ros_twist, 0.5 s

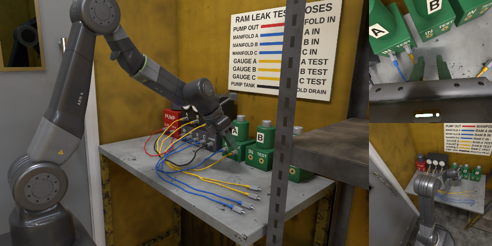R 646 -99 91, 53 -18 -83, -32 -95 0, 25. Base. Camera -31 -711 376, 59 77 -23, 79 -61 0

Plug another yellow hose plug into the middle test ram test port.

twist: {linear: {x: -0.083, y: -0.139, z: 0.012}, angular: {x: 0.02, y: 0.01, z: -0.69}}
gripper: {position: 0.025}
cmd_vel: {linear: {x: 0.000, y: 0.000}, angular: {z: 0.000}}
